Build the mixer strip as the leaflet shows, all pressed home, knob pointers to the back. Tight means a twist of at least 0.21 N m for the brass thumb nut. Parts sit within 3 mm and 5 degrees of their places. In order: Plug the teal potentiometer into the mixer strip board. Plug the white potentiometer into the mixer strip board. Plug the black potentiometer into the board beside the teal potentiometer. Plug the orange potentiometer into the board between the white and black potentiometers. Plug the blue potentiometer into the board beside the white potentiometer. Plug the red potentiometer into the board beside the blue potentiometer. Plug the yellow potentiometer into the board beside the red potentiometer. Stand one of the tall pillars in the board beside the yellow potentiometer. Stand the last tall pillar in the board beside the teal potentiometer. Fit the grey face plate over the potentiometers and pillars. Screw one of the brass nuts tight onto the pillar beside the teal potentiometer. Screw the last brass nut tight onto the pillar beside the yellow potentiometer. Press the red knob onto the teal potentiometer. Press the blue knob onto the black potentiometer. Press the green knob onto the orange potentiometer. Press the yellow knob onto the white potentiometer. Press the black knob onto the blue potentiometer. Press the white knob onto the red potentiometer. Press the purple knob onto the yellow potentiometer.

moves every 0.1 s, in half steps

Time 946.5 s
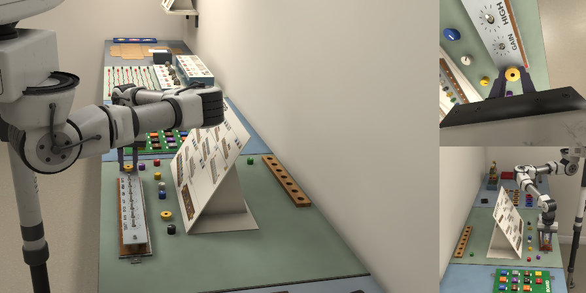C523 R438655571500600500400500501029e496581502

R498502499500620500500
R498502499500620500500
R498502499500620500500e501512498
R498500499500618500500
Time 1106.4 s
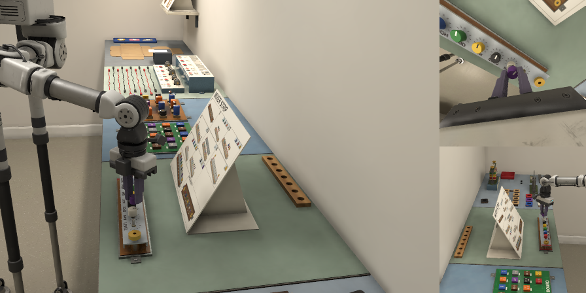C523 R455644502500600501587501451021e371571533

R507516448499482498500
R505520474499492498500
R503514490
hold
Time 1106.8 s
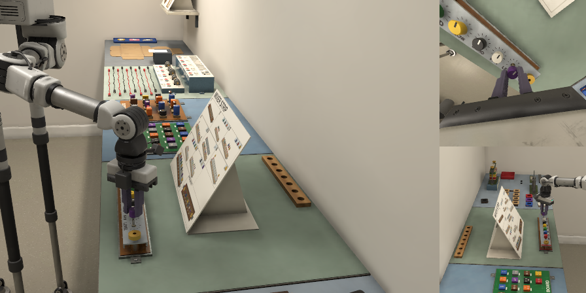C523 R456648494500600500591500458021e375575533

hold
hold
R500502500
R499508498
R499512498
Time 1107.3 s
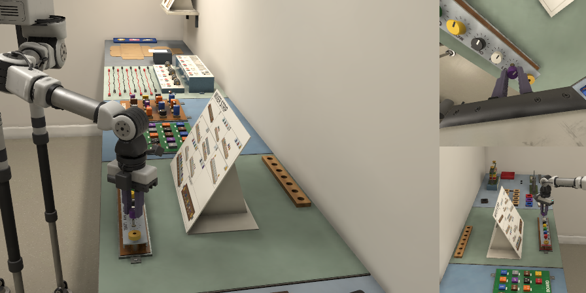C523 R456648494500600500591500458021e375575533

R499512498
R500510500
R500510500
R500512500
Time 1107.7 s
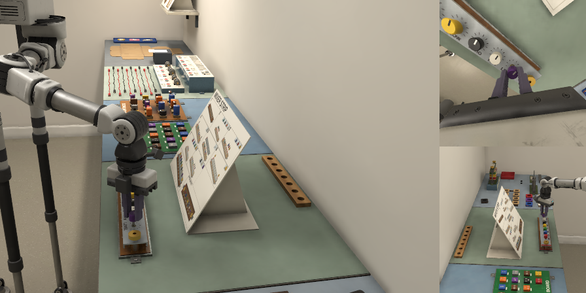C523 R456650494500600500591500458021e375576533

R500518500
R500518500
R500510500
R500512500
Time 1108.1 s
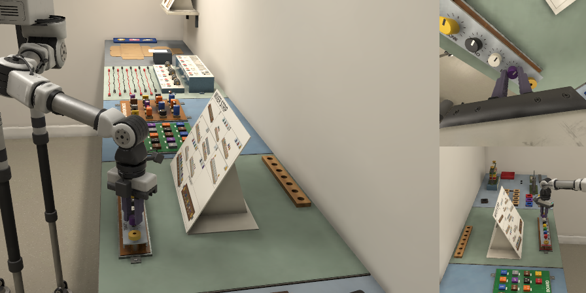C523 R456653494500600500591500458021e376577533

R500516500
R500522500
R500526500
R502502499
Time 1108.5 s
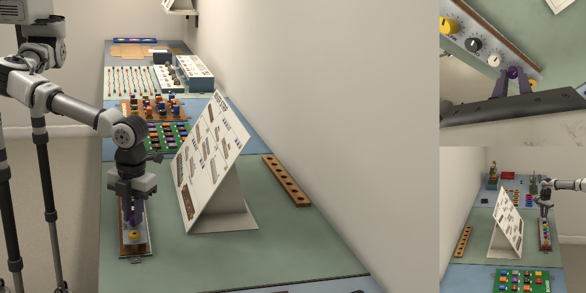C523 R456653494501600500591499458021e376578533

hold
hold
hold
hold
hold
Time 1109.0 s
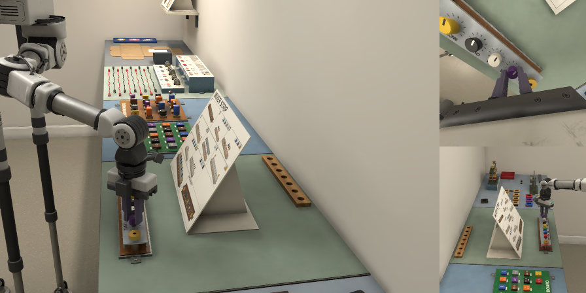C523 R456653494500600500591500458021e376577533

R500520500
R500532500
R500526500
R502516499501500502500
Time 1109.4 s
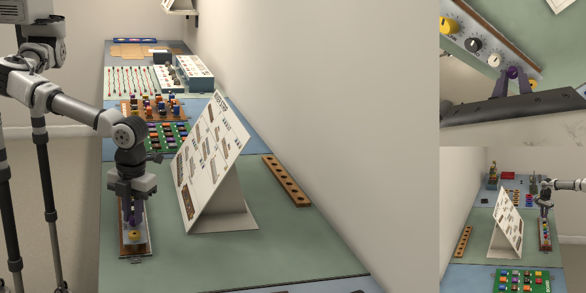C523 R456653494501600500591499458021e376578533

R502512499
hold
hold
R502506499
R502502499
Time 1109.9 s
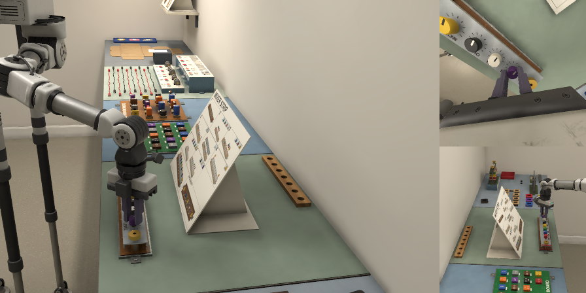C523 R456653494500600500591500458021e376578533

R502498499
hold
R502496499
hold
hold
R502496499500500500510
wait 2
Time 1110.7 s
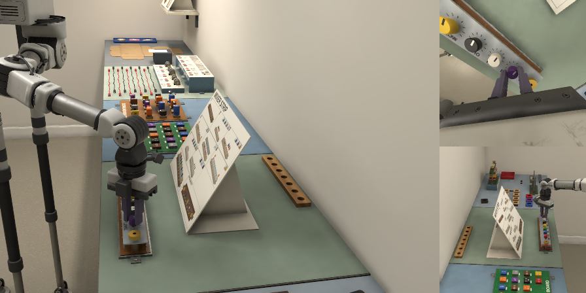C523 R456653494500600500591500458029e376577533

hold
R500490500
R500472500
R500450500
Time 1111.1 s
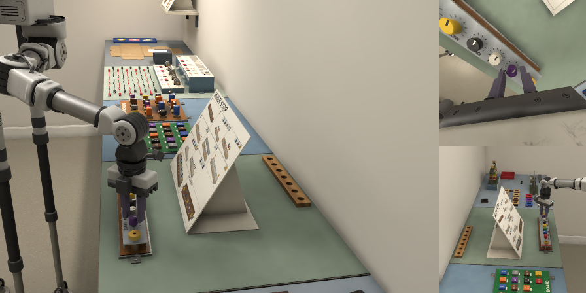C523 R456650494500600500591500458031e376576533

R498432501
R499428498
R500436500
R500450500
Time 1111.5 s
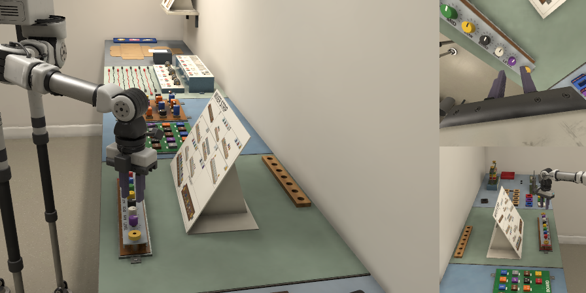C523 R456635494500600500591500458031e375568533

R500466500
R499482498
R500494500
hold
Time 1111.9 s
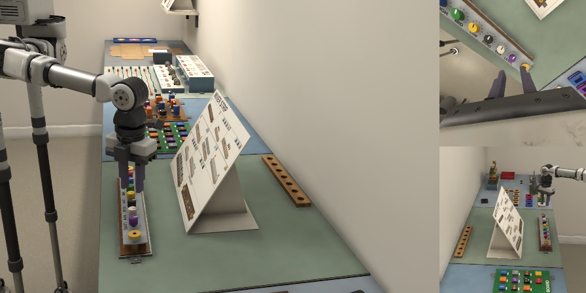C523 R456630494500600500591500458031e375566534

hold
hold
hold
hold
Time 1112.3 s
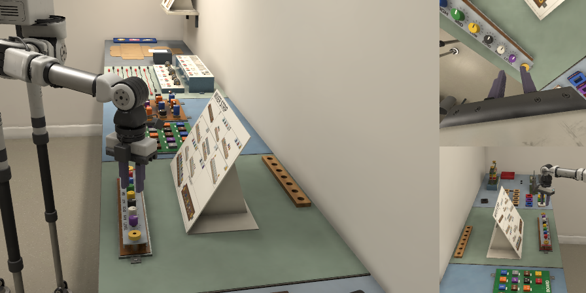C523 R456630494500600500591500458031e375566534

hold
hold
hold
hold
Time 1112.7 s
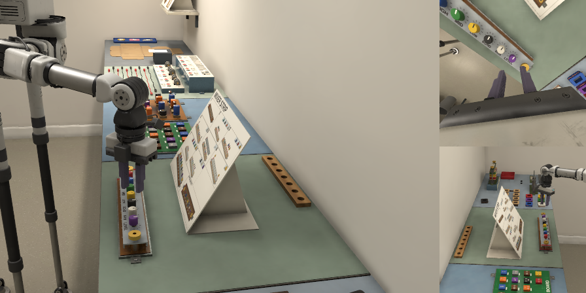C523 R456630494500600500591500458031e375566534

done
